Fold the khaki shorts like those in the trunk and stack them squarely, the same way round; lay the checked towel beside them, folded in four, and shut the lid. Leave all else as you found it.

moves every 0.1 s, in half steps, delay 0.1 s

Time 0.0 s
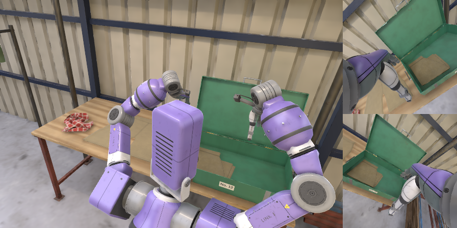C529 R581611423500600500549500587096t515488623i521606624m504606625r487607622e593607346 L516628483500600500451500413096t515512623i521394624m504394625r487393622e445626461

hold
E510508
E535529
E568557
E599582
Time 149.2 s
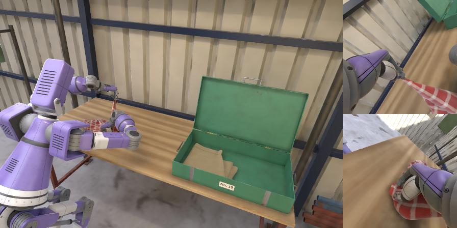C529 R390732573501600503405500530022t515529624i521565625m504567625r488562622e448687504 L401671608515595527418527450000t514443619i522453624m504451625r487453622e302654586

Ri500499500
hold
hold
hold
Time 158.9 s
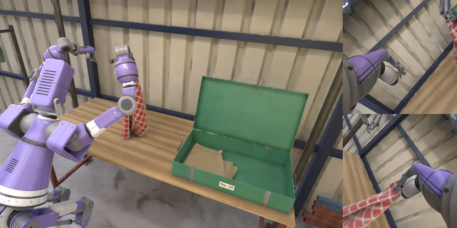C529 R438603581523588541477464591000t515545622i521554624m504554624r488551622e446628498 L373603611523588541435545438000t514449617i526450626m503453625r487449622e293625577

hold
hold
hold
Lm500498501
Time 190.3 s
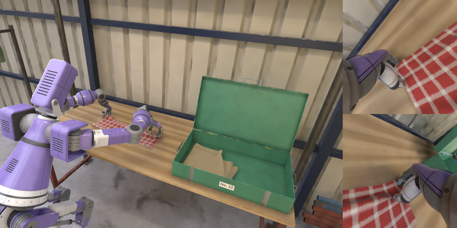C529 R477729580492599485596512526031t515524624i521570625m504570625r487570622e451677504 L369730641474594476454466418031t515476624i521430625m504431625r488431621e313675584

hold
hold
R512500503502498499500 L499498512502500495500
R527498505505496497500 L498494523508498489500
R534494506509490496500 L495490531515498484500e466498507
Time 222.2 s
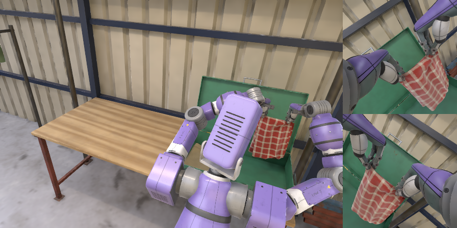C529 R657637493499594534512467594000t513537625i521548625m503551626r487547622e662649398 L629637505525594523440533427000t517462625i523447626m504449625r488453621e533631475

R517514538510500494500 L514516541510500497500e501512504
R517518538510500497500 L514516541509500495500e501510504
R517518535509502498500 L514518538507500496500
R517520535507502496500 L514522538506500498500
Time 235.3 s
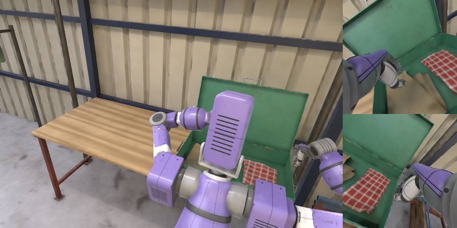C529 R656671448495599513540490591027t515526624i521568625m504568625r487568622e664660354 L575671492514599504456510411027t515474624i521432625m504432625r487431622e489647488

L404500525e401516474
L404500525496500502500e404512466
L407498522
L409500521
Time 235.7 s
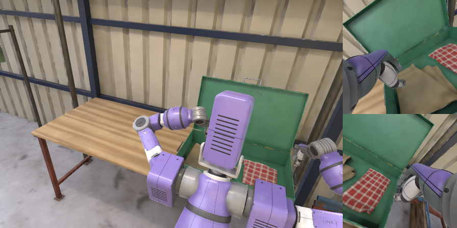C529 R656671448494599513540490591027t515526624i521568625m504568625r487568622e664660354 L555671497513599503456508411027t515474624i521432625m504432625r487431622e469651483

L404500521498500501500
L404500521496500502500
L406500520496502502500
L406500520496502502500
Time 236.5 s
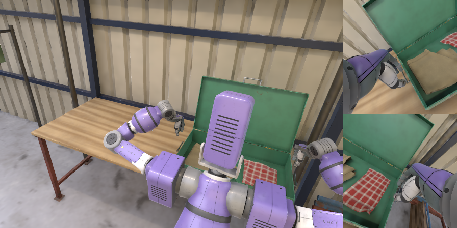C529 R656671448494599513540490591027t515526624i521568625m504568625r487568622e664660354 L514671505511599498453503412027t515474624i521432625m504432625r487431622e437659459

L405498514496502502500
L408500512496502502500
L427500508496502502500
L448500506
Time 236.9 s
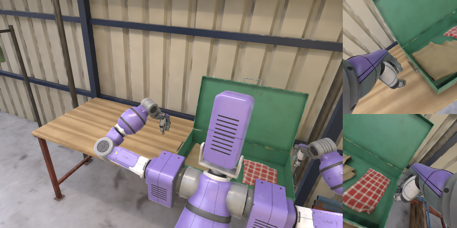C529 R656671448495599513540490591027t515526624i521568625m504568625r487568622e664660354 L493671508510599496451501413027t515474624i521432625m504432625r487431622e430660446

L474500503
hold
L500500500
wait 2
B502503502
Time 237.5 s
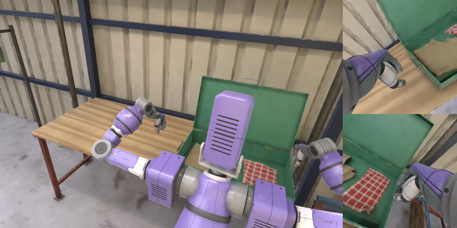C529 R656671448495599513540490591027t515526624i521568625m504568625r487568622e664660354 L489671508509599495451500413027t515474624i521432625m504432625r487431622e428660443

B505509505
B508516509
R496500502500500500500 B512523512
B515527515
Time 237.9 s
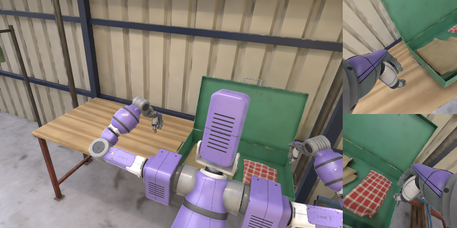C529 R649671456494599513537490592027t515526624i521568625m504568625r487568622e660660363 L481670513509599495453500412027t515474624i521432625m504432625r487431622e422660445

B517531517
B518534519
B518535519
B517534518
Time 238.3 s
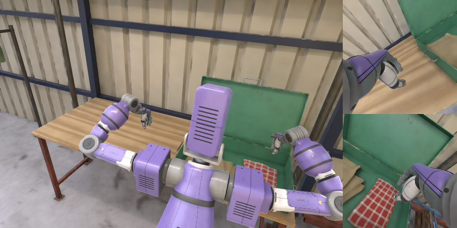C529 R636671473493599513533490594027t515526624i521568625m504568625r487568622e653660377 L465671521509599496457500409027t515474624i521432625m504432625r487431622e411660450

R502500499 B517533518
B516530517
B514526514
B511521512
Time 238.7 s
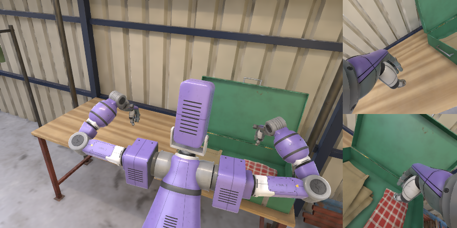C529 R621671490493599513528490595027t515526624i521568625m504568625r487568622e642660396 L448671529510599496462500407027t515474624i521432625m504432625r487431622e397660456

B508514508
B504508505
hold
hold
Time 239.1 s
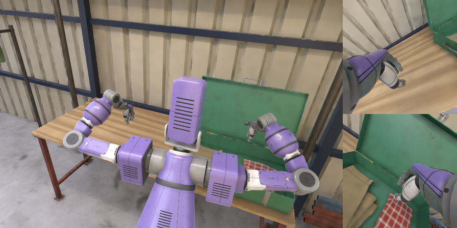C529 R614671497493599512526490596027t515526624i521568625m504568625r487568622e637660405 L440671532510599496464500407027t515474624i521432625m504432625r487431622e390660458

hold
hold
hold
hold
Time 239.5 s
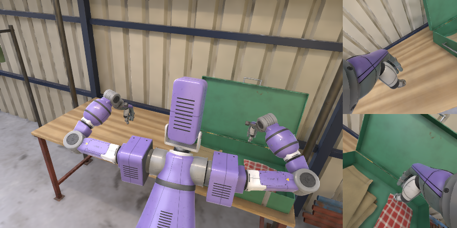C529 R615671497493599513526490596027t515526624i521568625m504568625r487568622e637660405 L441671532510599496464500407027t515474624i521432625m504432625r487431622e390660458

hold
R501482508502502499500t500495500i500505500m500505500r500505500
R503460518505502496500t500492500i500508500m500508500r500509500
R503438526508504493500
R504426533510504492500i500504500
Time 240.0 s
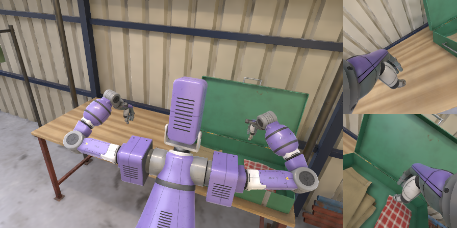C529 R615665499495599515527487595038t515520624i521574625m504574625r487574622e637660411 L440671532510599496464500407027t515474624i521432625m504432625r487431622e390660458

R503420537512506491500t500498500
R504422539512506491500
R504422539512506491500
R504422539514506491500e486468554
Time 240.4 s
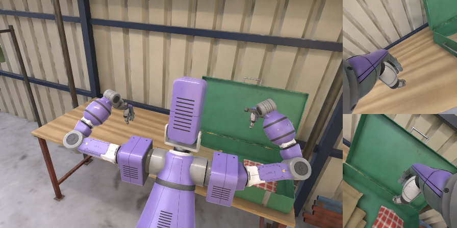C529 R616648508501597523530478593043t515518624i521576625m504576625r487577622e636656427 L440671532510599496464500407027t515474624i521432625m504432625r487431622e390660458

R502424540514506491500
R503422542514506491500
R504426545515508490500
R505430547517508489500
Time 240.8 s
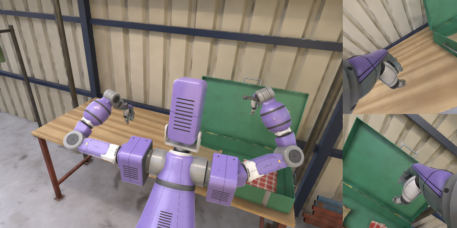C529 R617632516508595531532468589043t515518624i521576625m504576625r487577622e633650436 L440671532510599496464500407027t515474624i521432625m504432625r487431622e390660458

R506432549515506490500
R504432550515504490500
R503432554516504492500
R504432556514504493500e466458536
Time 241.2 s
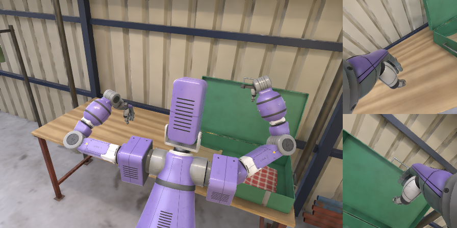C529 R619615528517589542533455583043t515517624i521576625m504576625r487577622e625641448 L440671532510599496464500407027t515474624i521432625m504432625r487431622e390660458

R504434556515502494500
R503436559517502494500
R507450566518502491500
R514462572518502491500
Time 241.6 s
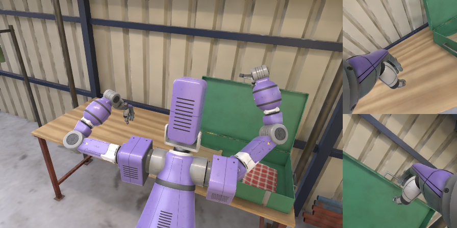C529 R619602539520585549533447578043t515517624i521576625m504576625r487577622e619634454 L440671532510599496464500407027t515474624i521432625m504432625r487431622e390660458

R523482579513502495500
R528498581
R524506566
R519508544
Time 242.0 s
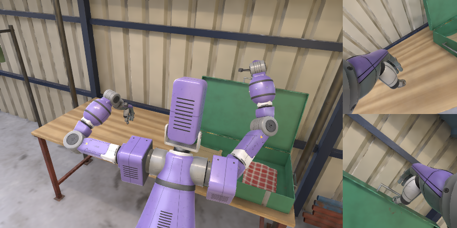C529 R624597556524580556531439573043t515517624i521576625m504576625r487577622e610630462 L440671532510599496464500407027t515474624i521432625m504432625r487431622e390660458

R512506521
hold
hold
R500500500
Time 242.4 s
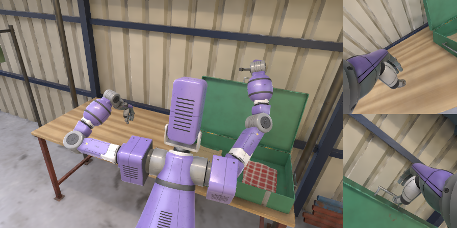C529 R627598562524579556531439573043t515517624i521576625m504576625r487577622e606629465 L440671532510599496464500407027t515474624i521432625m504432625r487431622e390660458

hold
R502506506
R502512512
R504520516
R505524519
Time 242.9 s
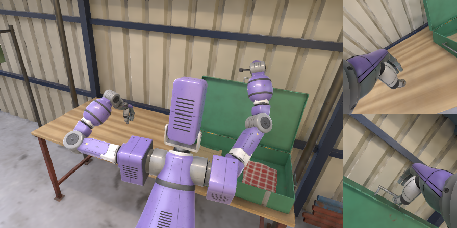C529 R627600563524579556531439573043t515517624i521576625m504576625r487577622e606630466 L440671532510599496464500407027t515474624i521432625m504432625r487431622e390660458

R506526521
R504526522
R504526522
R505524519
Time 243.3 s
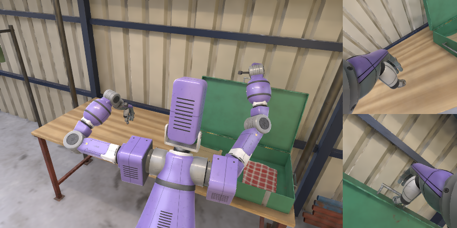C529 R628606568524579556531439573043t515517624i521576625m504576625r487577622e606633468 L440671532510599496464500407027t515474624i521432625m504432625r487431622e390660458

R506520515
R504514511
hold
R501504502
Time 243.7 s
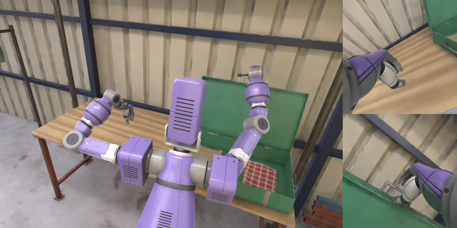C529 R629609571524579556531439573043t515518624i521576625m504576625r487577622e606635469 L440671532510599496464500407027t515474624i521432625m504432625r487431622e390660458

hold
Rt500498500
Rt500502500i500497500m500497500r500497500
Rt500504500i500495500m500495500r500494500
Rm500495500
Rt500503500i500495500m500495500r500494500
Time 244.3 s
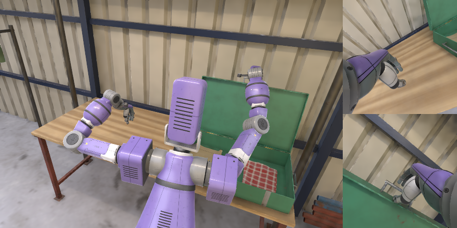C529 R629610571524579556531439573037t515521624i521573625m504573625r487574622e606635469 L440671532510599496464500407027t515474624i521432625m504432625r487431622e390660458

Rt500503500i500495500m500495500r500494500
Rt500503500i500495500m500495500r500494500
Rt500503500i500495500m500495500r500494500
Rt500504500i500495500m500495500r500494500
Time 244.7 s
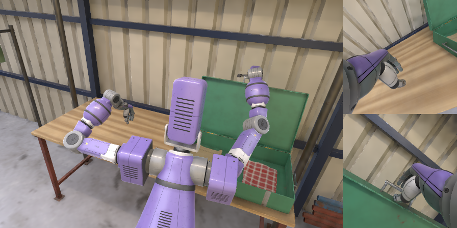C529 R629610571524579556531439573026t515525624i521567625m504566625r487566622e606635469 L440671532510599496464500407027t515474624i521432625m504432625r487431622e390660458

Rt500504500i500495500m500495500r500494500
Rt500504500i500495500m500495500r500494500
Rt500504500i500495500m500494500r500494500
Rt500504500i500495500m500494500r500494500
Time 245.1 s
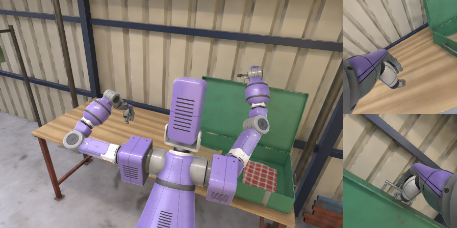C529 R629610571524579556531439573017t515529624i521561625m504561626r487559622e606635469 L440671532510599496464500407027t515474624i521432625m504432625r487431622e390660458

Rt500504500i500495500m500494500r500494500
Rt500504500i500495500m500494500r500498499
Rt500505500i500494500
Rt499505500
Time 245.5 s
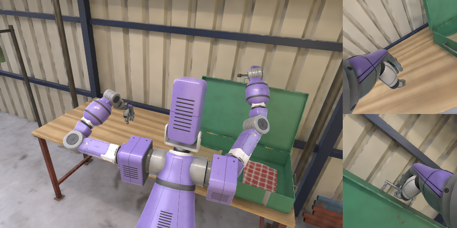C529 R629610571524579556531439573005t516534624i521555626m504553626r487554623e606635469 L440671532510599496464500407027t515474624i521432625m504432625r487431622e390660458

Rt499505500
Rt501508497i500494497m500496498r501498499
Rt503523490i499485493m500492496r501496498
Rt505536480i498477488m501488493r501494497
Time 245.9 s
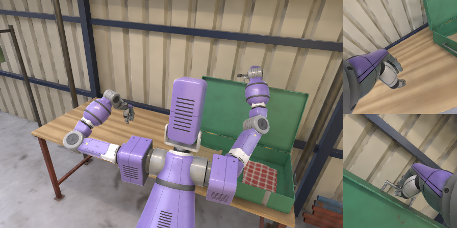C529 R629610571524579556531439573000t515537625i521552626m504551626r487555622e606635469 L440671532510599496464500407027t515474624i521432625m504432625r487431622e390660458

Rt506538478i497477487m501489493
Rt505536479i496477488m501491495
hold
R496490495m500492495
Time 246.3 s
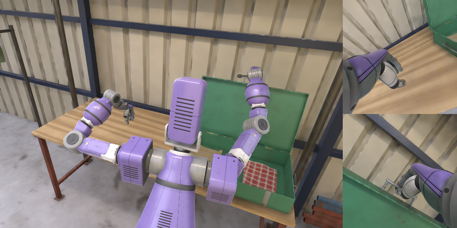C529 R629611572524579556531439573000t515541623i521549624m505546623r488551620e606636469 L441671532510599496464500407027t515474624i521432625m504432625r487431622e390660458

R493492488502500499500t506536479m502492495
R489494476e525506480
R485492465502500499500i497477487m502492495r500498500
R483492459502500499500
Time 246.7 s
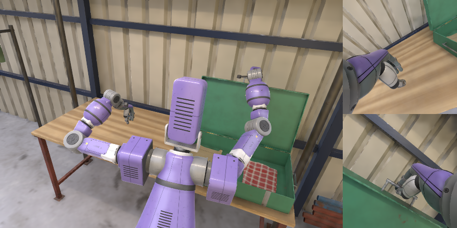C529 R628611570524578557531438572000t515542622i521549625m503544623r488550620e609637467 L441671532510599496464500407027t515474624i521432625m504432625r487431622e390660458

R482492458i497475487m502491495
R482492458500500500500t506534480m501492495r501497499
R482492458i497474485
R482492458500500500500i497473485
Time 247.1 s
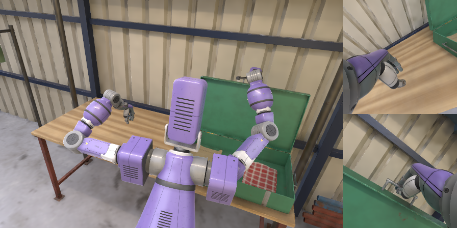C529 R625609561525577559531436571000t515543622i521550626m504544623r488550620e615639462 L441671532510599496464500407027t515474624i521432625m504432625r487431622e390660458

R480494458499500498500
R482494458501500497500
R482496458t507534480
R480496458
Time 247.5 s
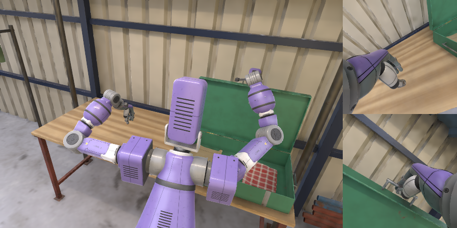C529 R620607551526576560530435569000t515543622i521549625m505544623r488549620e621642456 L441671532510599496464500407027t515474624i521432625m504432625r487431622e390660458

R480498458500500500500e517500472
R480500458
R480500458500500500500
R480500458502498499500
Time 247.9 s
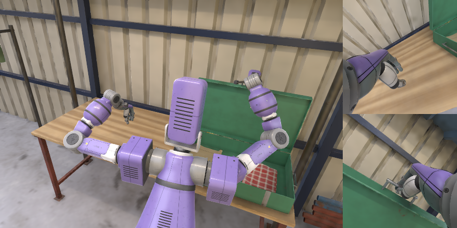C529 R617607543526575560530434569000t515543622i521549625m505544623r488549620e623642452 L441671532510599496464500407027t515474624i521432625m504432625r487431622e390660458

R480502458r500499500
R480502458499500498500
R480504458501500497500
R480504458r500498499
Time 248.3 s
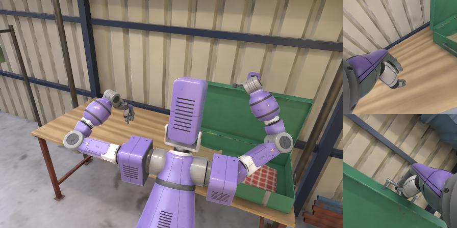C529 R613608534526574562529433568000t515543622i521549625m505544622r488549620e626643448 L441671532510599496464500407027t515474624i521432625m504432625r487431622e390660458

R480506458
R481506460502500499500
R481506460r500499500
R480508458
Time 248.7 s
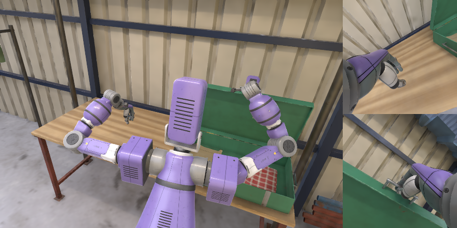C529 R609610525527573563529431567000t515543622i521549625m505544622r488548620e629645443 L441671532510599496464500407027t515474624i521432625m504432625r487431622e390660458

R480510458502500499500i497473485e509498473
R480510458t508534480
R481510460
R482510464501500497500
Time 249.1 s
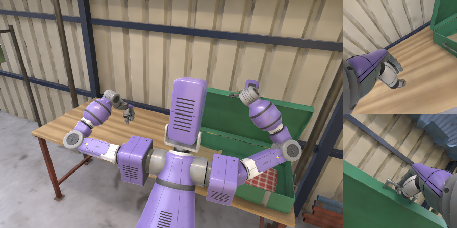C529 R605612516528572564529430566000t515543622i521549625m505543622r488548620e631646438 L441671532510599496464500407027t515474624i521432625m504432625r487431622e390660458

R485508471t505535479
R490506478
R493500488
Rt506535479
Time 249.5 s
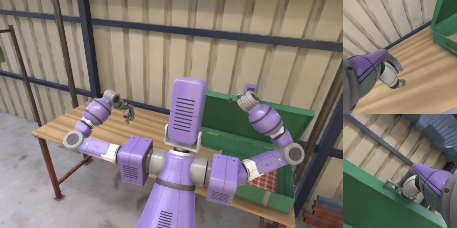C529 R603615509528571565528429565000t515543622i521549625m505543622r488548620e632647434 L441671532510599496464500407027t515474624i521432625m504432625r487431622e390660458

Ri497474485r500497499
hold
R497496499
R498496501r501497499
R499496503 B499500499
R498496505 B497500499
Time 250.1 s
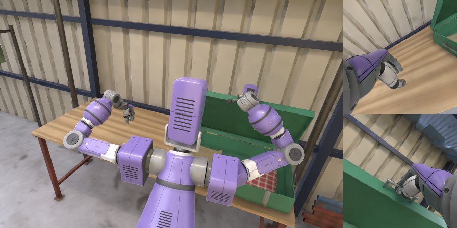C529 R603615509528571565528430565000t515543622i521549625m505543622r488547620e632647434 L441671532510599496464500407027t515474624i521432625m504432625r487431622e390660458

R498496505 B496500499
R498496507500498500500 B496501499
R499496509r500497498 B495501498
R500496511 B494501498
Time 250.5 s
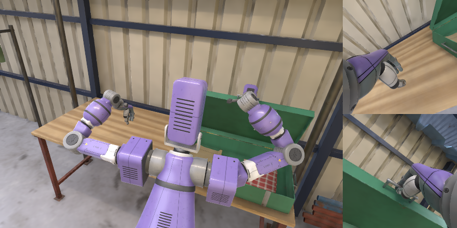C529 R603615510528571565528430565000t515543622i521549625m505543622r488546620e632647433 L441671531510599496464500407027t515474624i521432625m504432625r487431622e390660457

R501496513 B494501498
R499496515 B493501497
R501496519500498500500 B492501496
R501496519i497475486 B491502496
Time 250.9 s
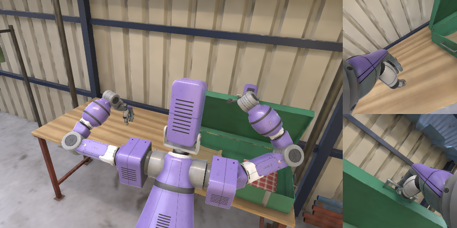C529 R603615510528571565528430565000t515543622i521549625m505543622r488546620e631647431 L440671529510599496463500407027t515474624i521432625m504432625r487431622e389660456

R501496519 B490502497
R502496523 B489502496
R501496523500498500500 B489502496
R501496525 B488502495
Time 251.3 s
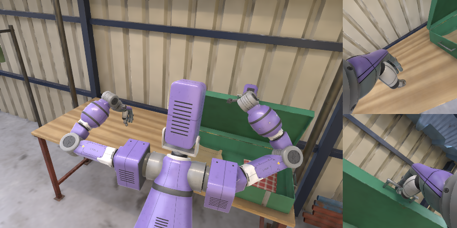C529 R603615510528571564528430565000t515543622i521549625m505543622r488546620e628648429 L440671526510599496462500407027t515474624i521432625m504432625r487431622e388660453

R502496527 B487502495
R502496527502498499500 B487502495
R502496527e496498510 B487502495
R504496531500498500500e496496510 B486503495
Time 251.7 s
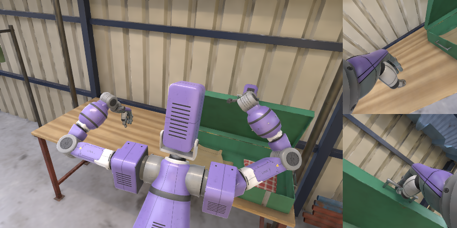C529 R603615510528571565528430565000t515543622i521549625m505543622r488546620e625648425 L439671522510599496461500408027t515474624i521432625m504432625r487431622e386660450

R504496531 B485503495
R503496532500498500500 B485503494
R502496534 B484502494
R504496533500498500500r501497499 B484502494
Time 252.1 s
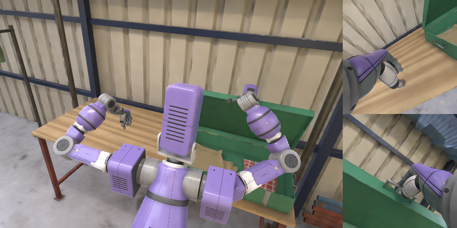C529 R603615510528571564528430565000t515543622i521549625m505543622r488546620e621648421 L438671517509599496459500409027t515474624i521432625m504432625r487431622e384660446

R504496533 B484503494
R505496535502498499500 B484503493
R505496535r501496498 B484503493
R505496535500498500500 B483503494
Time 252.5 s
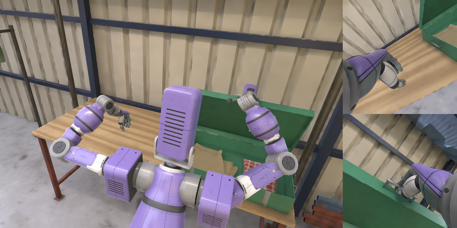C529 R603615509528571564529430565000t515543622i521549625m505543622r488546620e617648417 L438671512509599496458500409027t515474624i521432625m504432625r487431622e382660442

R506496537500498500500 B482503494
R506496537 B483503494
R506496535502498499500e490494516 B483503493
R507496537500496500500 B483503493
